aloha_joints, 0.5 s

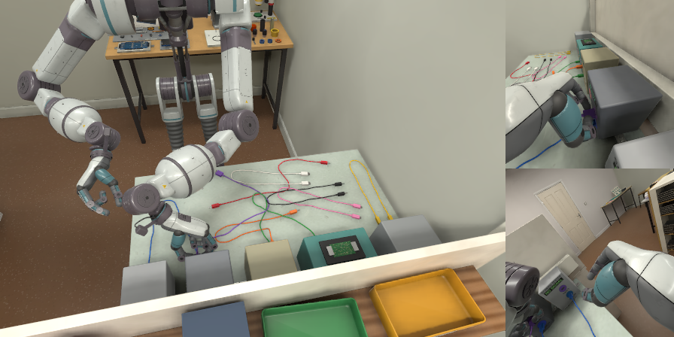R joints 7 50 -23 128 -19 -53 141, 608 -265 161, 74 51 -44, 57 -82 1, 12, tips 22 35 153, 23 80 155, 8 55 93. L joints 59 -1 -53 70 -12 -113 140, 793 -23 83, 47 4 -88, 6 -100 -2, 6, tips 21 -39 133, 26 -75 137, 9 -55 79. Torso joints 536. Base. Camera 1180 28 943, -63 17 -76, 21 98 4
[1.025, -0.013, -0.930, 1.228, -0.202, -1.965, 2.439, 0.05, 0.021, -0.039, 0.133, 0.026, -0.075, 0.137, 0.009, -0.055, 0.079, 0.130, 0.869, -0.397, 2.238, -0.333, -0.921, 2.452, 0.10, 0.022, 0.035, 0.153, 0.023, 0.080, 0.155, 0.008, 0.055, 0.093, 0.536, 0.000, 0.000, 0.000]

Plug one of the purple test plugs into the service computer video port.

[1.025, -0.014, -0.930, 1.227, -0.202, -1.965, 2.438, 0.17, 0.023, -0.029, 0.133, 0.026, -0.085, 0.135, 0.009, -0.055, 0.086, 0.131, 0.869, -0.397, 2.238, -0.333, -0.921, 2.452, 0.10, 0.022, 0.035, 0.154, 0.023, 0.081, 0.155, 0.008, 0.055, 0.093, 0.536, 0.000, 0.000, 0.000]
